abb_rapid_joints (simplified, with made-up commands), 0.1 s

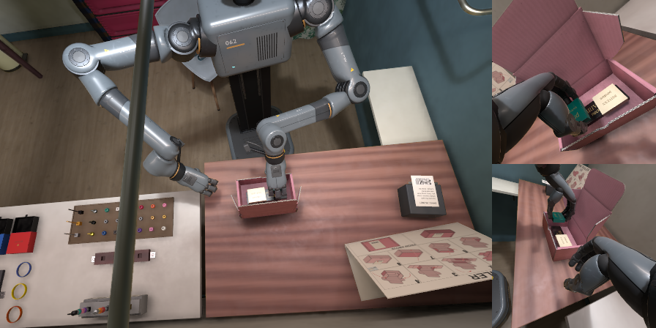R joints 62 102 -83 126 118 -29 -19, 455 -266 922, -17 20 -97, 75 66 0, 26, tips 17 25 124, 25 68 125, 6 68 125, -14 68 121. L joints 46 29 -65 110 18 -87 73, 528 -37 906, -1 1 -100, -99 11 1, 46, tips 17 -10 123, 26 -73 125, 6 -73 124, -15 -71 121. Torso joints 672. Base. Camera 782 -101 1858, -35 -1 -94, 22 97 -10
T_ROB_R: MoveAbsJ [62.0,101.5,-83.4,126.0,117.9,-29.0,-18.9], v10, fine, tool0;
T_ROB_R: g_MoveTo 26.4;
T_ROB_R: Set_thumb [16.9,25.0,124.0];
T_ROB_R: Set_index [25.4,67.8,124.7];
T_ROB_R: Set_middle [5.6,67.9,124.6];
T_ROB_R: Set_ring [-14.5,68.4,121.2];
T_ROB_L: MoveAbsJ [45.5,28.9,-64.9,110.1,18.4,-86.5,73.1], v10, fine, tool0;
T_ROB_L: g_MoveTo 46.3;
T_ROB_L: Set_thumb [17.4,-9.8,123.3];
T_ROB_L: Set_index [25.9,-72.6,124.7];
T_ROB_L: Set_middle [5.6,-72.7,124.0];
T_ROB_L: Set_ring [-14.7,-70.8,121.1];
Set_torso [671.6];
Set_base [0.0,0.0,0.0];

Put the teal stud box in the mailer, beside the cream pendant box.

T_ROB_R: MoveAbsJ [61.9,101.6,-83.4,126.0,118.1,-29.0,-19.0], v10, fine, tool0;
T_ROB_R: g_MoveTo 26.1;
T_ROB_R: Set_thumb [17.6,24.8,124.1];
T_ROB_R: Set_index [25.5,67.7,124.7];
T_ROB_R: Set_middle [5.6,68.4,124.9];
T_ROB_R: Set_ring [-14.3,69.0,121.2];
T_ROB_L: MoveAbsJ [44.6,27.5,-66.5,104.1,16.4,-81.1,73.1], v300, fine, tool0;
T_ROB_L: g_MoveTo 31.3;
T_ROB_L: Set_thumb [17.3,-15.2,123.0];
T_ROB_L: Set_index [25.8,-68.3,124.0];
T_ROB_L: Set_middle [5.6,-71.6,123.6];
T_ROB_L: Set_ring [-14.7,-69.6,120.9];
